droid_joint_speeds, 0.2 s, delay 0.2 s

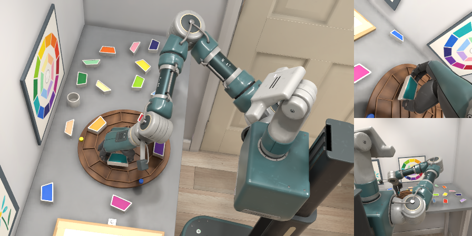R joints 113 29 -105 124 67 -81 91, 467 3 69, 1 -11 -99, 100 9 0, 50, tips 14 11 125, 24 78 126, 6 74 126, -10 42 56, -22 42 50. Torso joints 573. Base. Camera 286 638 1181, 2 -60 -80, -98 -19 11

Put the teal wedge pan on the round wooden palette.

[0.01, -0.02, -0.01, 0.00, 0.00, 0.02, -0.02, 0.63, 0.000, 0.000, 0.000, 0.000, 0.000, 0.000, 0.000, 0.000, 0.000, 0.000, 0.000, 0.000, 0.000, 0.000, 0.000, 0.000, 0.000, 0.000, 0.00]
